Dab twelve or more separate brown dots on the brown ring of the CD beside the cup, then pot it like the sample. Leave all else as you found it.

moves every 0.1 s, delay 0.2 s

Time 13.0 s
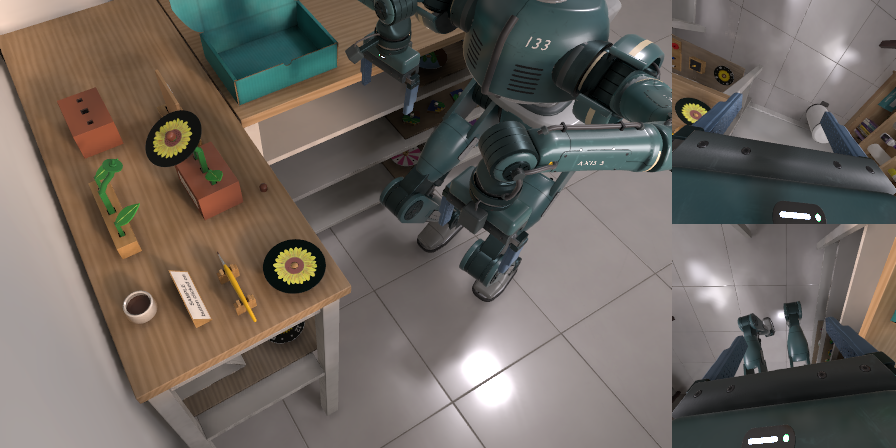C556 R527707469501600500432501573110e486663532 L556692368500600500569500427110e627649385

hold
B503500500
B512499501
B524497503
B537495504
B548494505
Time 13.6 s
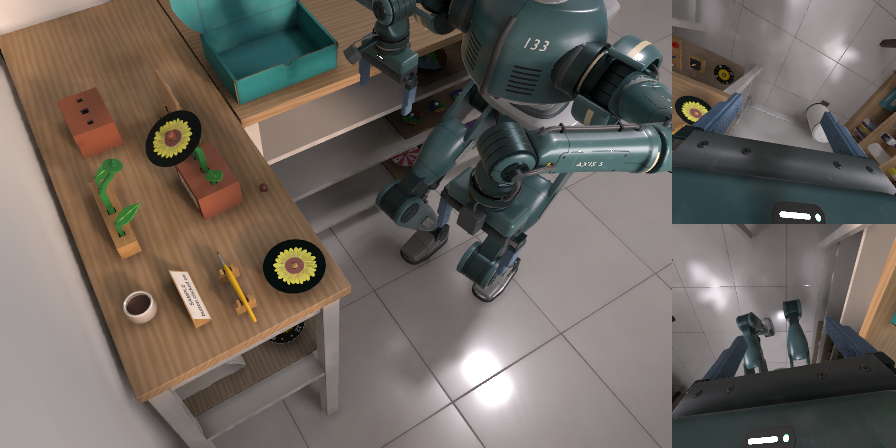C556 R525706468500600499432501573110e485663531 L554691366500600500569500427110e626649384

B556493506
B562493507
B566492507
B567492507
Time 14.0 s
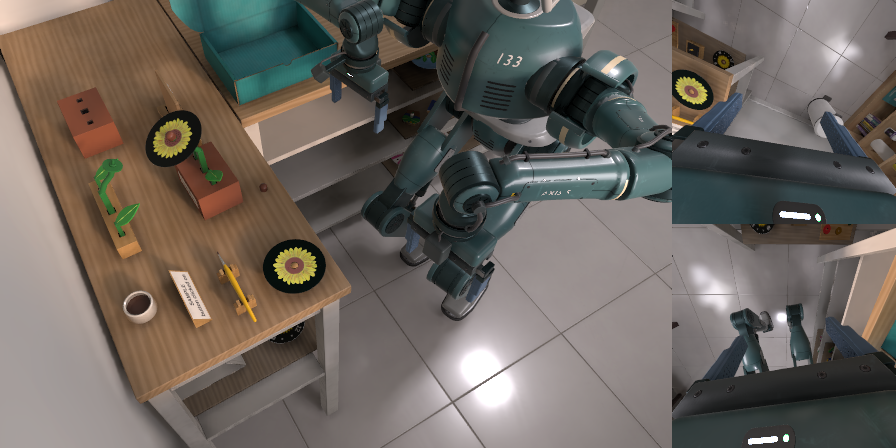C556 R512707456501600500431501572110e470663518 L541692355500600500570500428110e613649373

B566492508
B563493507
B557493506
B549494505
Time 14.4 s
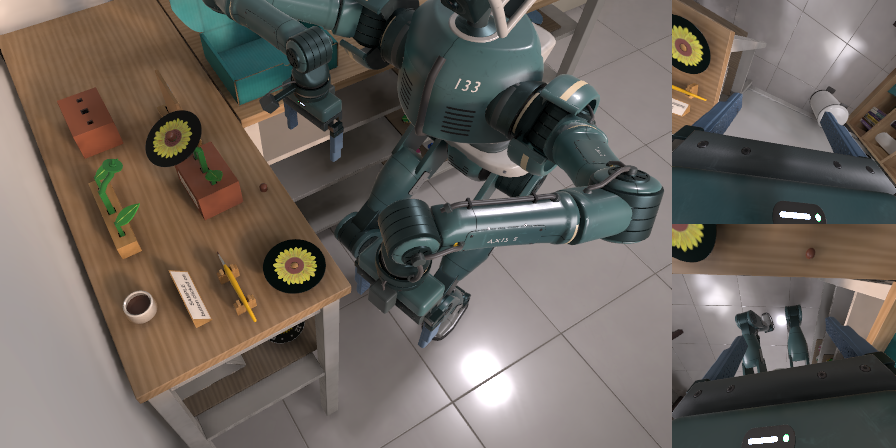C556 R487707435501600500429501570110e447663499 L520692335500600500571500430110e593649357

B539495505
B528497503
B515498502
hold
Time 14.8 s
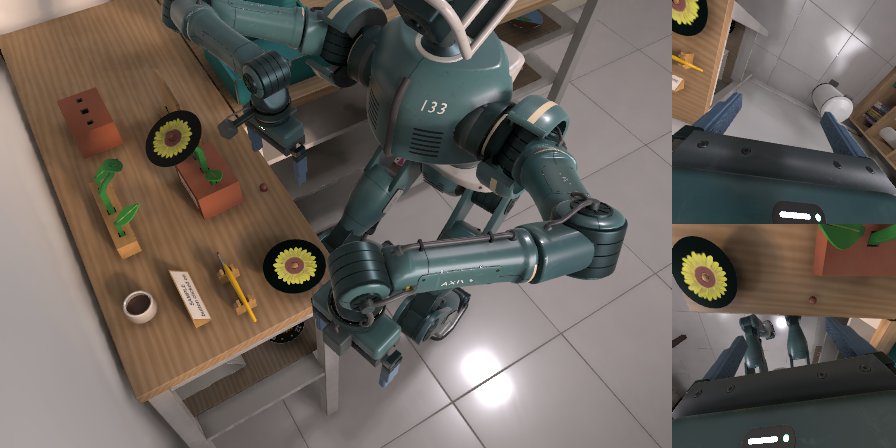C556 R472707422501600500428501569110e430663483 L506692322500600500572500431110e578649344

hold
hold
hold
hold
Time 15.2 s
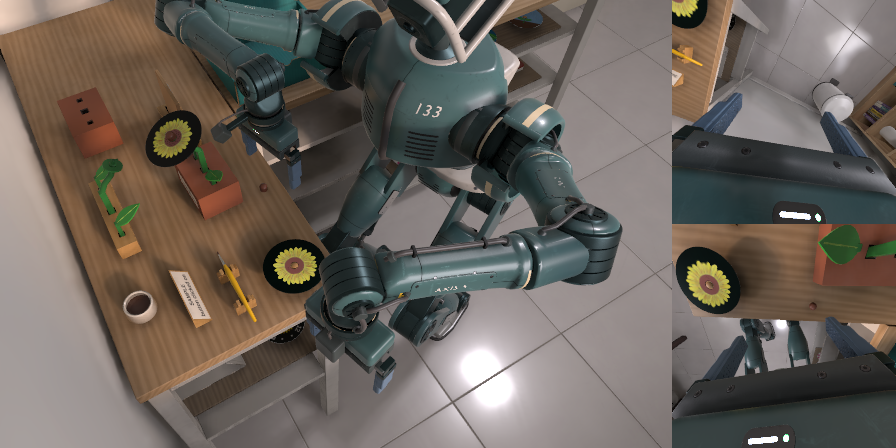C556 R471707420501600500428501569110e427663481 L505692321500600500573500431110e576649342

hold
R498490499 L495503506502496500460
R493479498 L490506512504493499460
R484470495 L485509517506490499460
R474465493 L483510519507488499460
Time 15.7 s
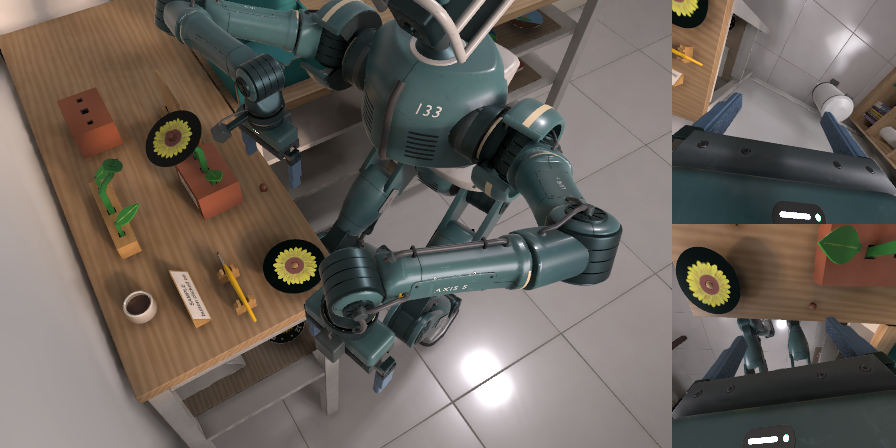C556 R471706420501600500428501569110e427662481 L505692321500600500573500432110e575650342

R467464491e505485505 L481512521509486499460
R463467490e509476507 L479512523509485499460
R460470489501500501500e511475505 L478513525509484499464
R458472488e512476501 L477513526510484499500
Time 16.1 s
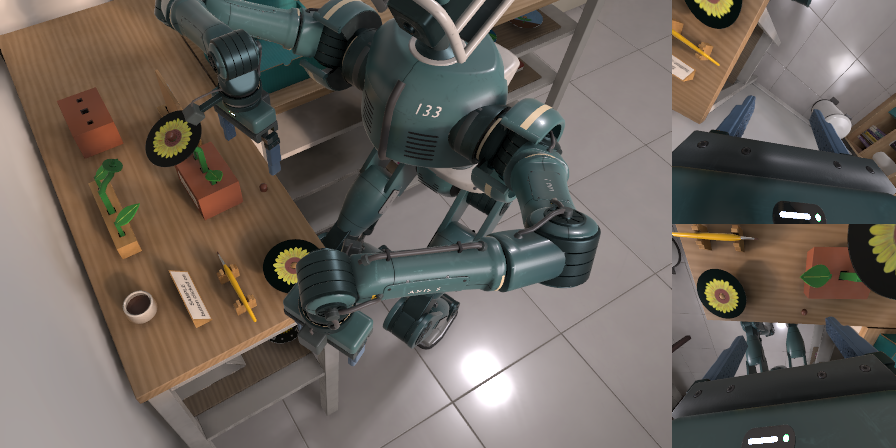C556 R461692417501600500428501569110e428658482 L497696329500599511584506446073e569651342

R459475489e512477499 L477514525510484499500
R462477490e512478497 L477513525510484499500
R470482492e511483495 L477513525510484499500
R478488493e507491494 L477513525510484499500
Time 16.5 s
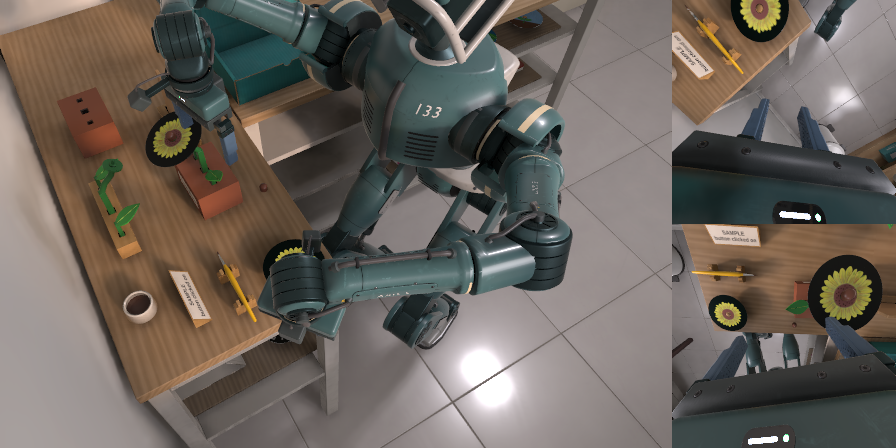C556 R444680412501600500427500569110e433648483 L488702339498597525594510468037e562654342

R488494496 L476514525510484499500
L476514525510484499500e488507502
L476514525509484499500
L477514525509484499500
